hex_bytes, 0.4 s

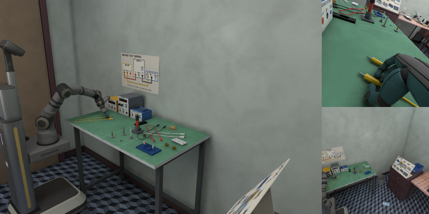R -404 652 1749, 38 92 10, 25 0 -97, 8, tips 14 25 90, 15 55 91, 5 36 63. Base. Camera 649, 1 30 95, 100 -2 0

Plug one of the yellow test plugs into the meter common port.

7FD802804800800800F9D80183A8068047C8807800800800800800800
